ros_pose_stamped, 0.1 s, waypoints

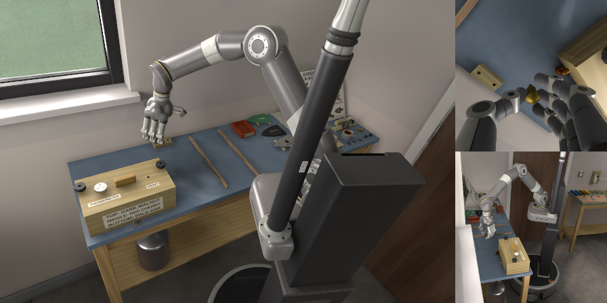R 459 503 143, -4 14 -99, -94 34 9, 14, tips 0 -18 175, 30 13 177, 0 19 178, -30 14 177. Base. Camera -500 416 866, 75 -17 -63, -13 -99 11
pose: {position: {x: 0.4590, y: 0.5026, z: 0.1435}, orientation: {x: -0.569, y: 0.819, z: 0.069, w: 0.024}}
gripper: {position: 0.0136}
thumb: {thumb_x: 0.0000, thumb_y: -0.0180, thumb_z: 0.1751}
index: {index_x: 0.0303, index_y: 0.0134, index_z: 0.1768}
middle: {middle_x: 0.0000, middle_y: 0.0189, middle_z: 0.1781}
ring: {ring_x: -0.0303, ring_y: 0.0139, ring_z: 0.1769}
base: {forward: 0.0000, left: 0.0000, turn_left: 0.000}

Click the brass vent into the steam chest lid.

pose: {position: {x: 0.4098, y: 0.5082, z: 0.1543}, orientation: {x: -0.631, y: 0.772, z: 0.074, w: 0.012}}
gripper: {position: 0.0000}
thumb: {thumb_x: 0.0000, thumb_y: -0.0138, thumb_z: 0.1737}
index: {index_x: 0.0303, index_y: 0.0130, index_z: 0.1766}
middle: {middle_x: 0.0000, middle_y: 0.0120, middle_z: 0.1761}
ring: {ring_x: -0.0303, ring_y: 0.0138, ring_z: 0.1770}
base: {forward: 0.0001, left: 0.0000, turn_left: 0.000}
